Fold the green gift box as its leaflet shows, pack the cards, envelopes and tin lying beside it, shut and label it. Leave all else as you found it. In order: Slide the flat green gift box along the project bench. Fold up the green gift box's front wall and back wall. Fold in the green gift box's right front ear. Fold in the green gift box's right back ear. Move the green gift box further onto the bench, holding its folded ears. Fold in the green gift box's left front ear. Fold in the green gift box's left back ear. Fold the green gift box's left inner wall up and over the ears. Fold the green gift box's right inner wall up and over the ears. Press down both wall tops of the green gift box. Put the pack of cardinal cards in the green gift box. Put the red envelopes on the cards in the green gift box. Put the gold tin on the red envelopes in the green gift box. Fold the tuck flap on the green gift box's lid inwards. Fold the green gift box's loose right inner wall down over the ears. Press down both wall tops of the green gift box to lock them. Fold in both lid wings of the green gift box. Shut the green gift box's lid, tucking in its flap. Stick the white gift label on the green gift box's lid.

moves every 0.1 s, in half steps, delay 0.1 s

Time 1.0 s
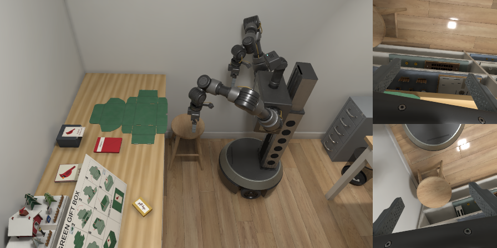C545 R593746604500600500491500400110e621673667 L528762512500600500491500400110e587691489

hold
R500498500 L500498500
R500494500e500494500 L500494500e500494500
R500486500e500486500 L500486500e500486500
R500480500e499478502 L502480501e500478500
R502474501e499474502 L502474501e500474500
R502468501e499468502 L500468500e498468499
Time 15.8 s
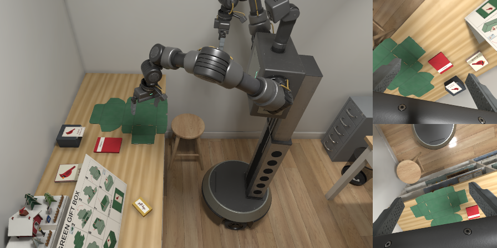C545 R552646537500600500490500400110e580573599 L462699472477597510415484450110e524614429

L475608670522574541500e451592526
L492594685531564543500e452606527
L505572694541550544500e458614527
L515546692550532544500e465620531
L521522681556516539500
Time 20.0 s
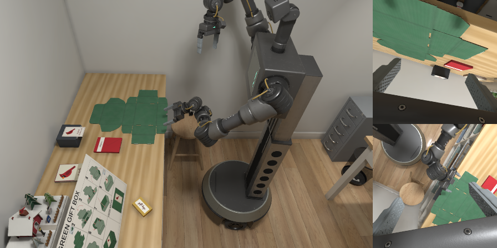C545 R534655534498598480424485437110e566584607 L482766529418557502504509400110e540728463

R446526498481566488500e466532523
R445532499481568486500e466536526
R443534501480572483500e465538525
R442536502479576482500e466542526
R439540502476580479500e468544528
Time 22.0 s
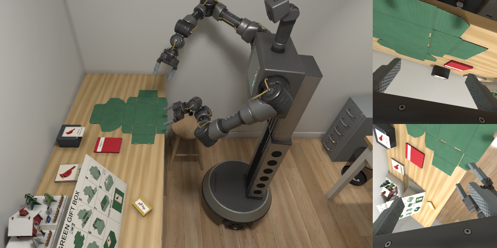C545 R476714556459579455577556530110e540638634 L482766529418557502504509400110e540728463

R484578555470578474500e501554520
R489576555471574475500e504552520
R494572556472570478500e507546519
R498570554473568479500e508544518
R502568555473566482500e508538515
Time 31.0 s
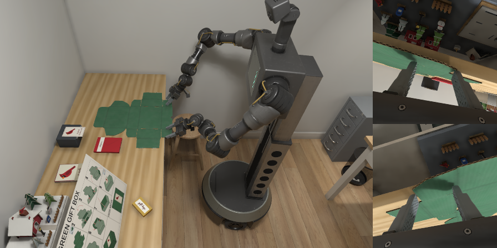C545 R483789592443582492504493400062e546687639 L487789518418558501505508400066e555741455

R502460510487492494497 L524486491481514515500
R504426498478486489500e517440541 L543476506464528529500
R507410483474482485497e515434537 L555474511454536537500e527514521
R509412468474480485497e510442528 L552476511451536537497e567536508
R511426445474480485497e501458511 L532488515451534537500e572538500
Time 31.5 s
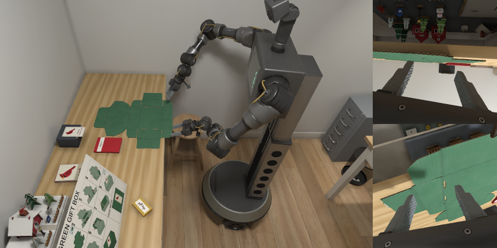C545 R484772590454583470515474405054e550674648 L498784519408538508482475405067e561743454

R511444427474482485497e491474495 L506500521453534538497e554526497
R511460411474482485497e482490484 L496508523453536538500e539518495
R512470407474482485500e479500476 L496510526453536538497e528510493
R515476407474482485497e477508472 L499510526451536537500e505502494
R517478411475484486497e477510472 L500510527453536536497
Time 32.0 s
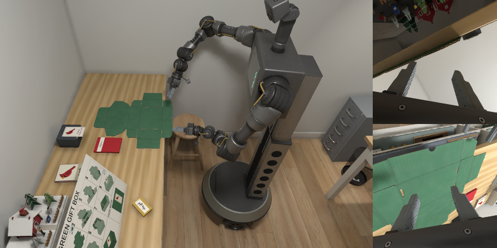C545 R488761570471579446523451416058e547671645 L498785524404514525472434431061e570747454

R512486444485490492500 L499510526453536536500
R503496481494496498497 L499512526453536536497
L501514523455534535500
R500500503500500500497 L503516521455534535497
L505520515455534533500
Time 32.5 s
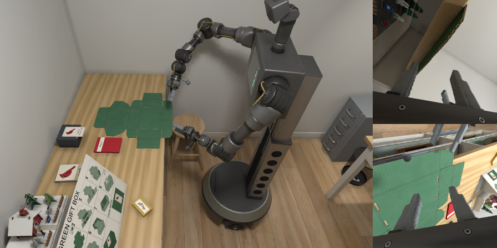C545 R489759560478575437526442423045e544673641 L498788531415500553485404475052e564746452

R500500500500500500497 L503522508459530531497
L503516503476518519500
R500500500500500500497 L502506501493506505497
hold
R500500500500500500497 L502500501500500500497
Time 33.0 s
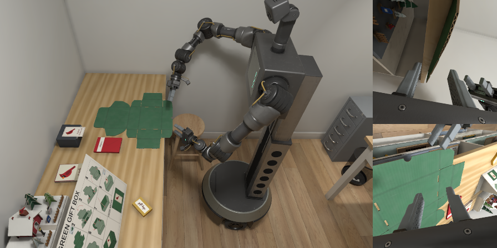C545 R489759560478575437526442422039e544673641 L499792533426500567500400500046e560743451

R501500498
R501500498500500500497 L498500499500500500497
hold
R500500500500500500497 L500498500500500500497
hold
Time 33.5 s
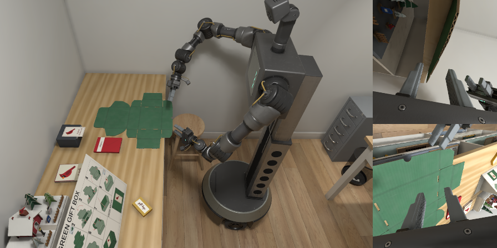C545 R489759560478575437526442422030e544673641 L499792533426500567500400500037e560743451

R500500500500500500497 L500500500500500500497
hold
R500500500500500500497 L501500498501500498497
hold
R500500500500500500497 L500500500500500500500
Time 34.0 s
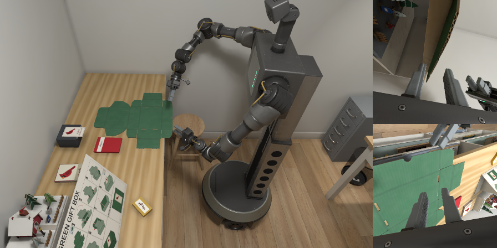C545 R489759560478575437526442423024e544673641 L499792533426500567500400499031e560743451

hold
R500498500500500500497
hold
R500500500500500500497
hold
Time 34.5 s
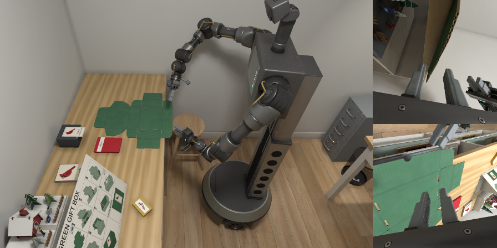C545 R489759560478575437526442422015e544673641 L499792533426500567500400500031e560743451

R501500498500500500497
hold
R500500500500500500497
hold
R500500500500500500497
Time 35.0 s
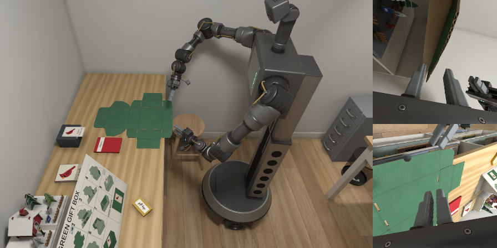C545 R489759560478575437526442423007e544673641 L499792533426500567500400500031e560743451

hold
L491500508500500500494
L472500523
L457498537500500500488e495492557
L454498540
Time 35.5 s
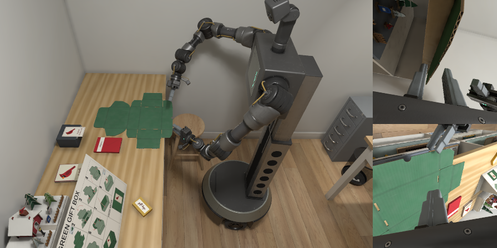C545 R489759560478575437526442422000e544673641 L494792537426500567500400499019e559743457

L460500537500500500495
L471502527
R501498498 L480500517
hold
hold
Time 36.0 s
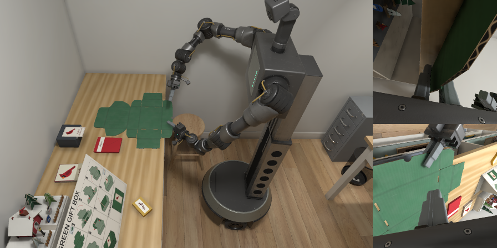C545 R489759560478575437526442423000e544673641 L486792544426500567500400499014e561742469

L500500500498500499486
hold
hold
hold
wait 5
L503496500501500490500
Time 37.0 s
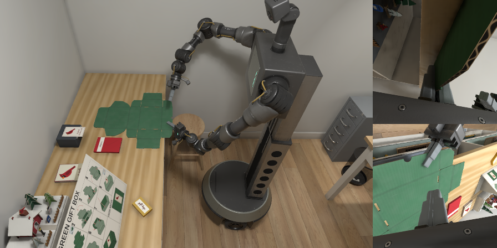C545 R489759560478575437526442423000e544673641 L486792544426500567500400500003e560742469

L507492501501500474500
L514490499501502466500e431466418
L523488499503502463500e440464429
L533488499503502460500
L541488502502502459500
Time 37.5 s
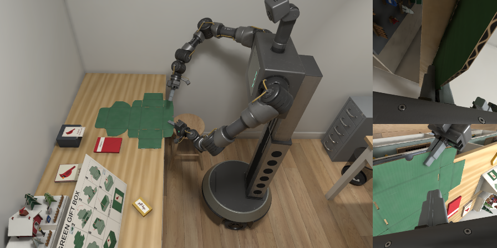C545 R489759560478575437526442422000e544673641 L490789543428518567475403499003e546734450

L547488498502502459500
L551488497502502459500
L551488494502502459500
L553492491502502459500e482474457
L553492488502502459500e482472457
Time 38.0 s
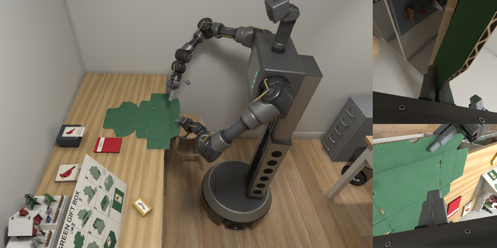C545 R489759560478575437526442423000e544673641 L501786543437539567445417497003e542730439

L553492485502500459500e485474460
L550492483502500459500
L550492480502502459500
R505516488498506496500 L547494477502502459500
R515544468495518485500 L542496476502500459500
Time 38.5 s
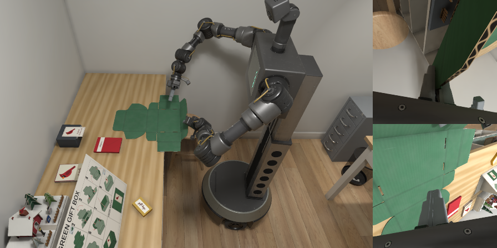C545 R489759560478575437525442422000e543674640 L517783538458559569417445496003e538722427

R521562452493526478500 L535496475502500459500
R522568448491528476500 L531498474503500457500e479466479
R522570450492526479500 L527498476501500456500
R518572455495518485500e496558462 L520498480502500459500
R513566467497510492500e496548465 L516498482502500464500
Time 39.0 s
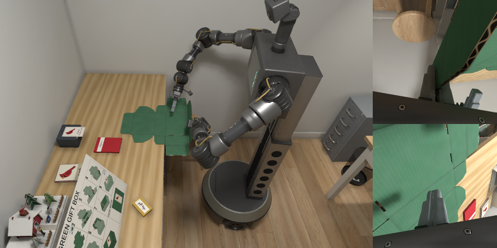C545 R495777547478575437496435424000e542690631 L525782531482569570402479495003e534714421

R509556478e500542470 L513500485501500474500
R505542488e502530480 L509500489500500484500
R502526494 L507500495
R501514498
hold
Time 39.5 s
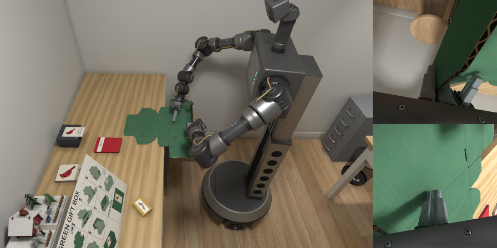C545 R497788543478574437492434425000e542697626 L528782528493571570400494496003e533712419

hold
hold
R499512502500500503500 L500510500500500500500
R499526502 L502520501500500503500
R500532500499502504500 L502526501500500503500
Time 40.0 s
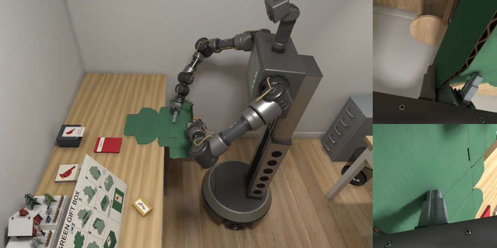C545 R497791543478574437493434425000e542699625 L528784528492571570400493496003e534713419

R498532499500502506500 L502526501500500503500
R497532500500500506500 L499522502500500503500
R496530499502500504500 L499518502500500503500
R490526499502500504500 L494512500500500503500
R486520498 L489506501
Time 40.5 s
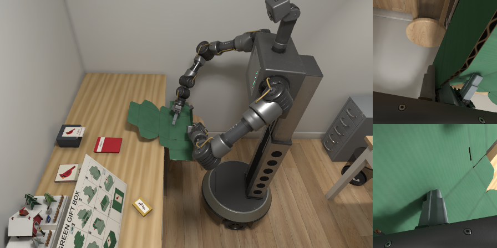C545 R496796543474572436497433426000e544704624 L527790528488571570401488495003e537717420

R484514500503502503500 L483502501500500500500
R484508500502502504500 L479500500
R480506498 L476498500502500501500
R477504499 L475498502
R474500499 L472496502
